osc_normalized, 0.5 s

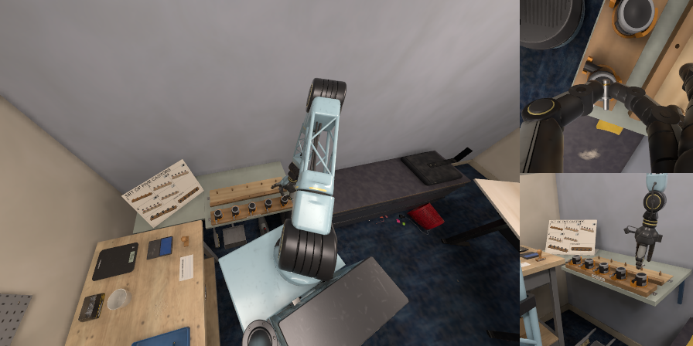R 469 -266 992, 2 20 -98, 99 12 5, 5, tips 0 -15 175, 30 95 176, 0 13 177, -30 94 176. Base. Camera 6 168 2048, 54 -28 -79, -47 -89 0

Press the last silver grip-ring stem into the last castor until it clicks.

[-0.073, 0.024, -0.009, 0.215, -0.111, 0.521, 1.00, 0.000, 0.000, 0.000, 0.000, 0.000, 0.000, 0.000, 0.000, 0.000, 0.000, 0.000, 0.000, 0.000, 0.000, 0.000]
